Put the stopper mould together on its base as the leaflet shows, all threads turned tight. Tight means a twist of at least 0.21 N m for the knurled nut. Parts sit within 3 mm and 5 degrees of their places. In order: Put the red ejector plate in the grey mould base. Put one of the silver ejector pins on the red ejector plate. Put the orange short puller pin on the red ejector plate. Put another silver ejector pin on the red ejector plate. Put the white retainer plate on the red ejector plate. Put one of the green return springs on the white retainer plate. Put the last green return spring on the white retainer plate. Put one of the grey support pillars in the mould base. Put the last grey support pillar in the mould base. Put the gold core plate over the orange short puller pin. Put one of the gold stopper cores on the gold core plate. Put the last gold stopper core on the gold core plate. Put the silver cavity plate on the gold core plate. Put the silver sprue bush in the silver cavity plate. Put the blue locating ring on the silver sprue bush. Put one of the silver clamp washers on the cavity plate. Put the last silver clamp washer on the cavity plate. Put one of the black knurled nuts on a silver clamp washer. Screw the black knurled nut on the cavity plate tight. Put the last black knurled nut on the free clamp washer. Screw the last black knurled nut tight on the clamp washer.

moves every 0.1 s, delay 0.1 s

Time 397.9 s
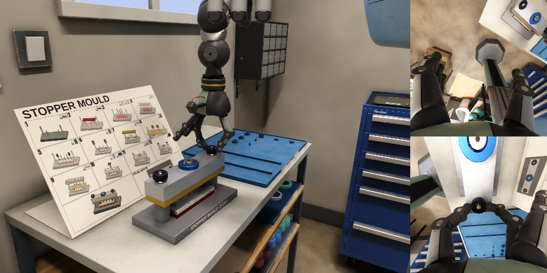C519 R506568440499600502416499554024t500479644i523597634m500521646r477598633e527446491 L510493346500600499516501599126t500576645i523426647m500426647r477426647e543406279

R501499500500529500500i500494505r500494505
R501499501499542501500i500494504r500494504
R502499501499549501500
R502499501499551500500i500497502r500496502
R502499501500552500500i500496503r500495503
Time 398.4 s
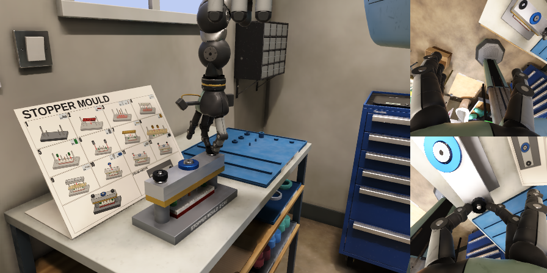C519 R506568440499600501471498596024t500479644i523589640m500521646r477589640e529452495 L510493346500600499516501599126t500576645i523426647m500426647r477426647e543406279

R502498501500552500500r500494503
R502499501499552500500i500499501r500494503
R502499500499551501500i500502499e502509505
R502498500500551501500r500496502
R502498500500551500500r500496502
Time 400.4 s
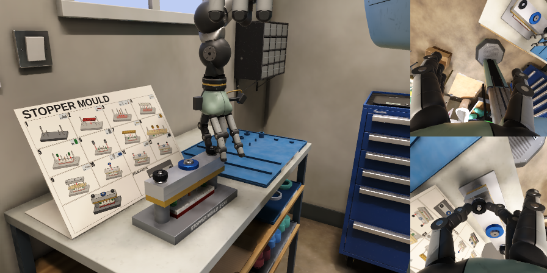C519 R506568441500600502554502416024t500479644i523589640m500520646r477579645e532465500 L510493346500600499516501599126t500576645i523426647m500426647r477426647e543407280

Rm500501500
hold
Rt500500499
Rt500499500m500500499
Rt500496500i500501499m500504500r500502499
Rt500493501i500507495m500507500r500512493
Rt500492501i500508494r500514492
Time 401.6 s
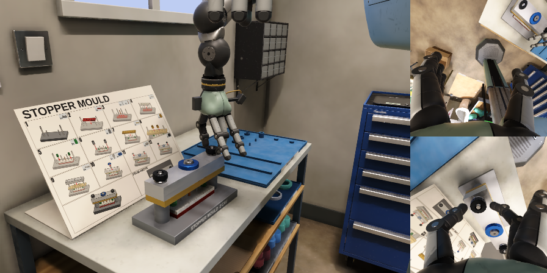C519 R506568440500600502554502416042t500469645i523599633m500529646r477598633e532465500 L510493346500600499516501599126t500576645i523426647m500426647r477426647e543407279

R501499500500495500500r500503498
R501499500500487500500i500502498r500504496
R501499500500476500500r500504497
R501499500500465500500e497492496
R501499500500459500500i500505495
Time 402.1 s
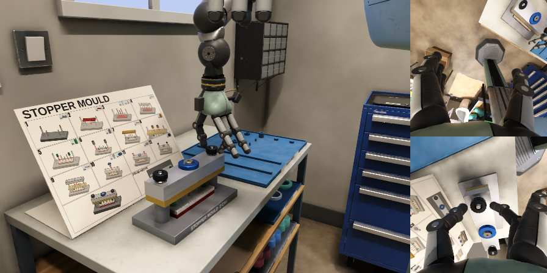C519 R506568440500600502580501440042t500469645i523597634m500529646r477601631e532463499 L510493346500600499516501599126t500576645i523426647m500426647r477426647e543407280

R501499500500458500500i500506495
R502500500500458500500
R501499501500457500500i500504496e497490496
R501499501500461500500i500502498
R502499501501469500500
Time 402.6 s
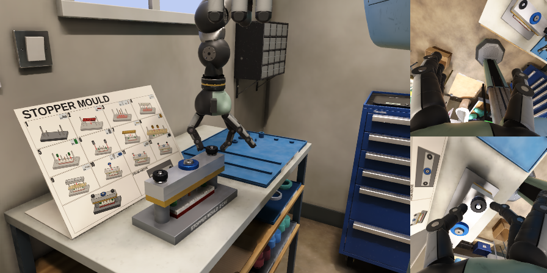C519 R506568440499600501599500515042t500469645i523601630m500529646r477603629e531459498 L510493346500600499516501599126t500576645i523426647m500426647r477426647e543407279

R502499500500479500500
R501500500500490500500
hold
hold
hold
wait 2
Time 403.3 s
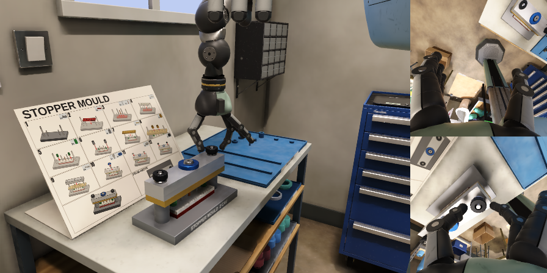C519 R506568440499600502594500534041t500470645i523602629m500528646r477603629e530458497 L510493346500600499516501599126t500576645i523426647m500426647r477426647e543407280

hold
R501499501t500503500m500497500
Rt500504500m500496500
R501499501t500504500m500496500
R501499501500502500500t500504500m500496500
R501499501500509500500t500504500m500496500
R501500501500518500500t500504500m500496500
R501500500500528501500t500504500m500496500
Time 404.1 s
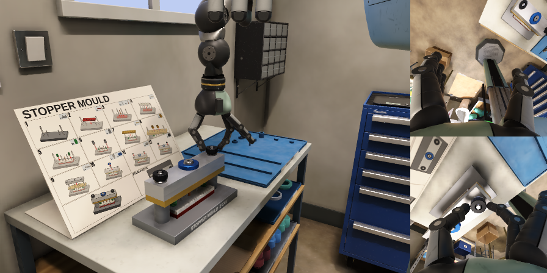C519 R506568441500600502598500520030t500475645i523602629m500523646r477603629e531459498 L510493346500600499516501599126t500576645i523426647m500426647r477426647e543407280

R502500500499536501500t500500501m500499500
R502499500499540500500t500511497i500497502m500482494r500497503e502505503
R501499501500539500500t500522491i500494505m500466484r500494505
R501499500500533500500t500530485i500494505m500458475r500494505
R501499500500526500500t500526488i500494505m500462479r500494505
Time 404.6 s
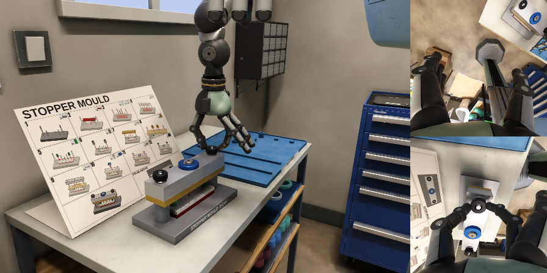C519 R506568441500600502589501454024t500478644i523597633m500520646r477598633e532462499 L510493346500600499516501599126t500576645i523426647m500426647r477426647e543406279

R500499499499515501500t500528486i500494505m500460476r500494505
R499499498499505501500t500527487i500493505r500494505
Ri500493504r500494504
Ri500494504m500459476
Rt500520492i500497502m500468484r500499501
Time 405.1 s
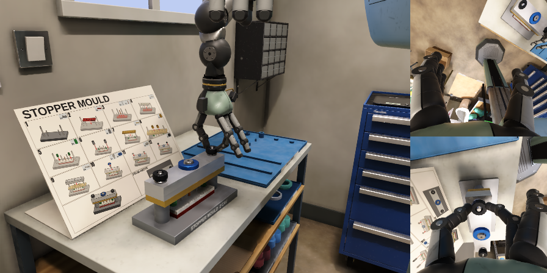C519 R506568441500600502582501442023t500479643i523588640m500520646r477589640e532463500 L511493347500600499516501599126t500576645i523426647m500426647r477426647e543406280

Rt500507498i500501499m500488496r500502499
Rt500499500i500503498m500500501
Rm500501500r500501499
Rt500499500
Rm500499499
Rt500498500m500501499
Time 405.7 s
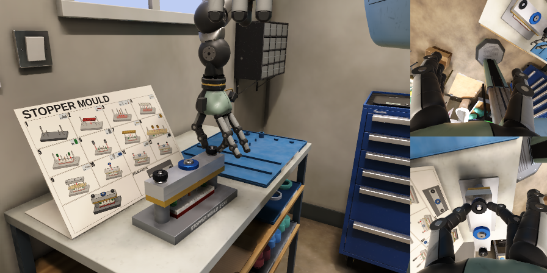C519 R506568441499600501582501442029t500477644i523590639m500523647r477589640e532463500 L510493346500600499516501599126t500576645i523426647m500426647r477426647e543406279

Rt500493500i500504497m500505499r500505497
Rt500491501i500508494m500506500r500511492
Rt500494501i500509493r500509493
Rt500498501i500508494m500502501
Ri500505496r500506495
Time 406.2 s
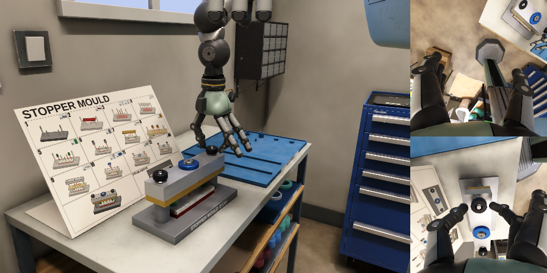C519 R506568440499600501582501442042t500469645i523598633m500529646r477596635e532463500 L510493346500600499516501599126t500576645i523426647m500426647r477426647e543406279

Ri500503497r500506495
hold
R501499500500499500500i500503497
R501500500500492500500i500502498
R501501500501483500500
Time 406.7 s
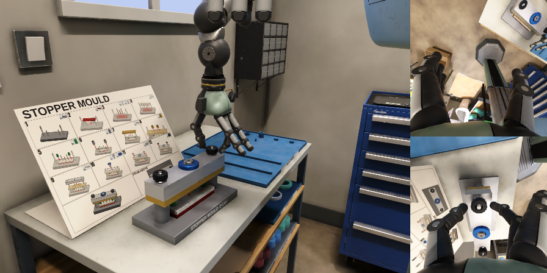C519 R506568440499600501583501444042t500470645i523599632m500529647r477602630e532463500 L510493346500600499516501599126t500576645i523426647m500426647r477426647e543406279

R502501500501474500500
R501500500500467500500
R501500500500469500500i500503498e498494497
R501501501500476500500
R501500501500487500500i500504496
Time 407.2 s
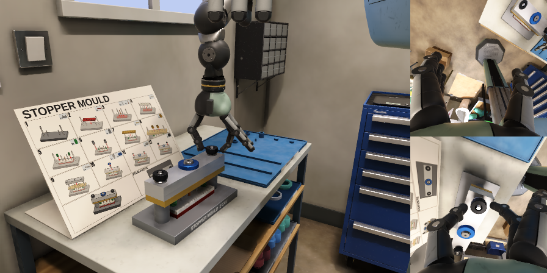C519 R506569440499600502600501492042t500470645i523599633m500529647r477602630e531461498 L510493346500600499516501599126t500576645i523426647m500426647r477426647e543406280

R502500501500496500500i500503497
hold
hold
Rt500502500m500498500
Rt500505500m500495500
Rt500505500m500495500
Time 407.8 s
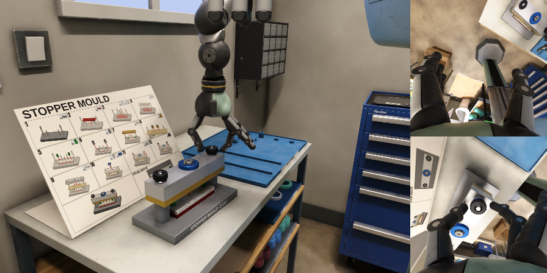C519 R506569440499600501600501499038t500471645i523602629m500527647r477602630e531461498 L510493346500600499516501599126t500576645i523426647m500426647r477426647e543406279

Rt500505500m500495500
Rt500505500m500495500
Rt500505500m500495500
Rt500500499m500498500
Rt500512496i500498502m500483494r500499501
Rt500523491i500494505m500467484r500496503
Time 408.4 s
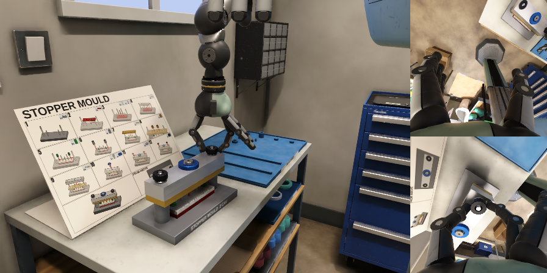C519 R506569440499600501600501499028t500476645i523602629m500521647r477602630e531461498 L510493346500600499516501599126t500576645i523426647m500426647r477426647e543406279

Rt500531485m500457474r500493506
R501499500500502500500i500494505r500494505
R501498500500511500500t500531485i500494505m500457474r500494505
R501498501500521500500i500493505r500493505
R501498501500527501500i500493505
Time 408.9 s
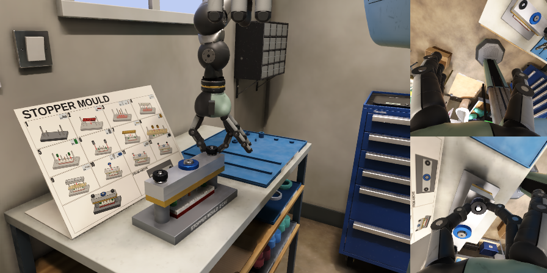C519 R506569441500600502598500483024t500478644i523593637m500520646r477593637e531462498 L510493346500600499516501599126t500576645i523426647m500426647r477426647e543406279

R501498500500528501500i500493504e500503500
R501499500500518500500i500494504r500496502
hold
R500499498499501501500t500529486i500496502r500496503
Ri500498501r500495503
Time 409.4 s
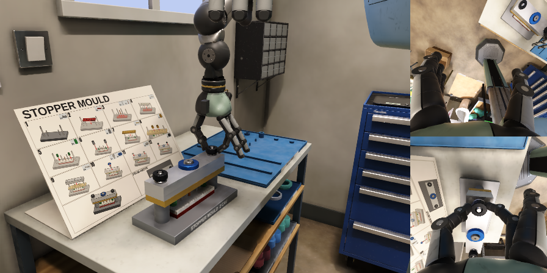C519 R506569441500600502590501457023t500479644i523584643m500520646r477587641e532463499 L511493347500600499516501599126t500576645i523426647m500426647r477426647e543407280

Rr500497502
R500499497500501500500i500498501r500501499
R499499496500508500500r500501499
R499499495499514501500
R498498495499517501500r500498501
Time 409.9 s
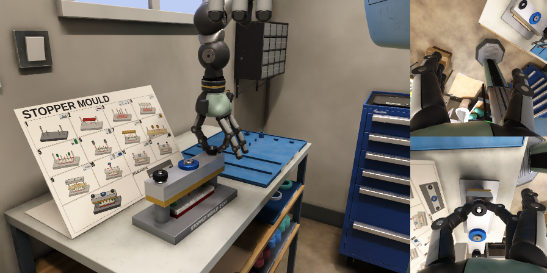C519 R506569441500600502585501447023t500479644i523582644m500520646r477584642e532464499 L511493347500600499516501599126t500576645i523426647m500426647r477426647e543407280

R497498494499518501500i500499500r500497502
R496498494499519501500
R495498493499518501500i500498500r500498501
R493498492499511502500i500497501m500459475r500500499
R492498492499504502500
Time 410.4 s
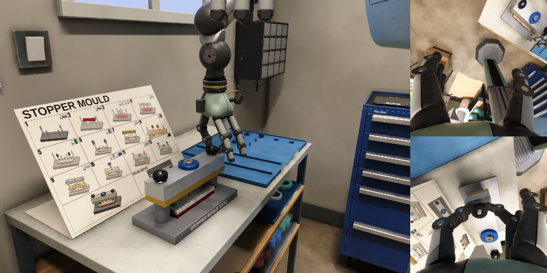C519 R507569442501600502566501425019t500481644i523579644m500518645r477581644e532466500 L511492347499600499516501599126t500576645i523426647m500426647r477426647e543407280

Rr500499500
Rr500496502
R492497492t500520491m500468484r500497501
R494497494t500507497m500488496r500501500
R496498496t500499500m500499500r500503499
R499498497m500500499
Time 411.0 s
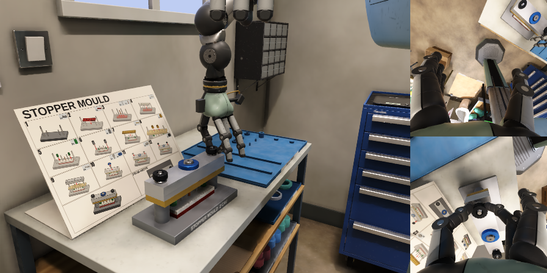C519 R507569442501600502565501424021t500481644i523578645m500520646r477580644e533466501 L511493347500600499516501599126t500576645i523426647m500426647r477426647e543407280

R501497499m500499500
R501491500t500500499m500499500
R502482500t500498500m500501500
R504471502t500493500i500508496m500504499r500507496e501477503 Le499500500
R507464507t500489501i500516491m500509500r500512493e503465505 Le498500502
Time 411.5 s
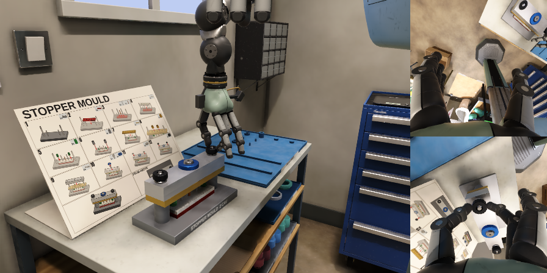C519 R507564442499600501565501424026t500478644i523578645m500522646r477582643e534460503 L510493346500600499516501599126t500576645i523426647m500426647r477426647e543407279

R513466517t500487501i500517490m500512500r500513492e512468515
R519473527t500486501i500515490m500513501r500510492e520473522
R522481531t500486500i500510492m500513500r500506495e524477524
R522485530t500486500i500506495m500512500r500504497e525484523
R517490523t500488500i500504497m500510500
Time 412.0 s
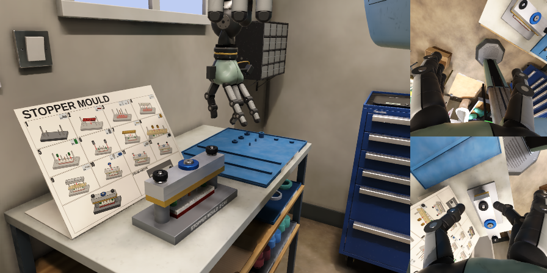C519 R516549454499600501565501424061t500460645i523599632m500539647r477595636e545446515 L510493346500600499516501599126t500576645i523426647m500426647r477426647e543407279

R512494515m500507500r500505496
R507496509
R504497505501500500500r500504496
Rr500503497
Rr500503497
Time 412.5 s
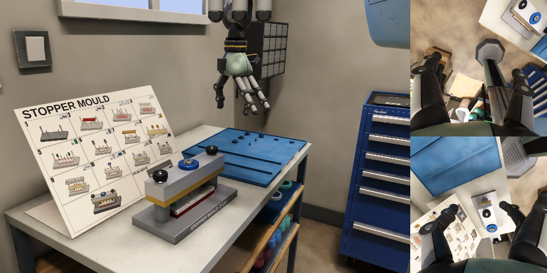C519 R521546460499600501565502424079t500451645i523603629m500548646r477600632e551445519 L510493346500600499516501599126t500576645i523426647m500426647r477426647e543407280

hold
hold
hold
hold
hold
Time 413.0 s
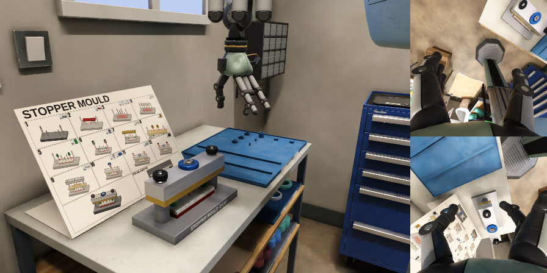C519 R521546460499600502565502424079t500451645i523602629m500548646r477599632e550445519 L510493346500600499516501599126t500576645i523426647m500426647r477426647e543407280

hold
hold
hold
